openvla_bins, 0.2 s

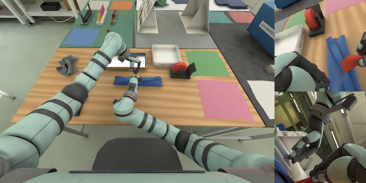R 8 -60 555, 39 -26 88, 7 -95 -31, 0, tips 12 38 105, 19 41 105, 2 39 106. L -11 -114 609, 0 75 66, -90 28 -32, 0, tips 13 -35 104, 18 -43 105, 4 -41 105. Base. Head 0 52. Camera 1349, 0 -51 -86

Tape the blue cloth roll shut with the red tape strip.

128 134 127 128 128 128 0 128 128 128 128 128 128 128 128 128 128 128 128 128 128 128 0 128 128 128 128 128 128 128 128 128 128 128 128 128 128
